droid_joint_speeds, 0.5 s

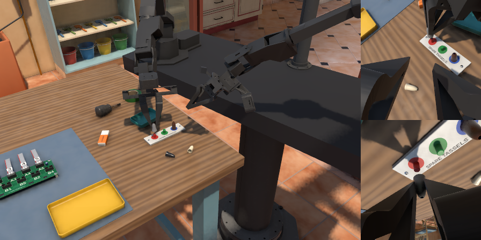R joints 42 25 100 12 27 -19, 436 -108 52, 29 38 -88, -79 62 1, 10. L joints 67 26 96 -66 26 -132, 365 -24 112, 63 -44 -64, -77 -45 -46, 27. Camera 898 479 575, -57 -59 -57, -70 71 -4

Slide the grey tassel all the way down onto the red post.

[0.00, 0.03, -0.01, 0.00, -0.01, -0.01, 1.00, 0.00, 0.00, 0.00, 0.00, 0.00, 0.00, 0.60]
